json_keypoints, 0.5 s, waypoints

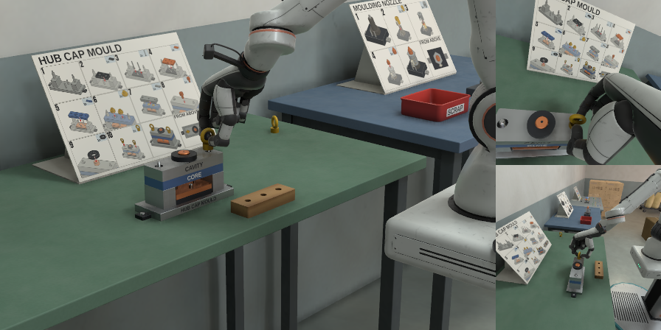R 595 204 108, 10 21 -97, 90 -44 0, 5, tips 24 47 154, 26 82 157, 9 64 89, -14 61 80, -31 60 72. Base. Camera -550 1365 608, 63 -71 -32, -75 -67 -1
{"arm": {"points": [583.2, 178.4, 224.5, 584.4, 209.0, 107.8, 606.6, 198.2, 107.8], "thumb": [24.0, 47.1, 154.4], "index": [25.8, 82.0, 156.8], "middle": [8.9, 64.0, 88.6], "ring": [-14.2, 61.2, 79.6], "little": [-31.4, 59.6, 72.2]}, "base": [0.0, 0.0, 0.000]}

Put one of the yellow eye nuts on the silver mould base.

{"arm": {"points": [573.0, 186.4, 223.8, 586.7, 212.0, 106.9, 600.2, 197.3, 107.0], "thumb": [25.8, 54.2, 151.3], "index": [26.8, 76.5, 154.1], "middle": [9.0, 64.1, 88.7], "ring": [-14.4, 61.5, 79.4], "little": [-30.8, 59.6, 72.2]}, "base": [-0.1, 0.0, 0.000]}
